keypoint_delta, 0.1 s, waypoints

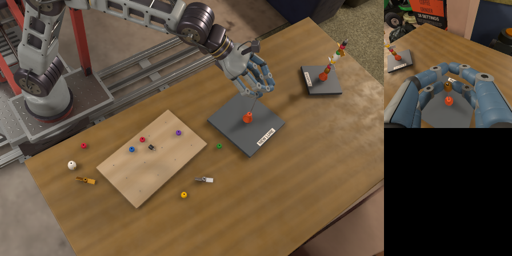R 280 818 617, 79 56 -24, -30 1 -95, 0, tips 18 -5 146, 18 8 146, -18 14 147, -18 -15 146. Camera 1011, 9 86 50, 99 -11 0

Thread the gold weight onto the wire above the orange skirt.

R499582500501500499501500499t500502500i500497498m500494498r500505498
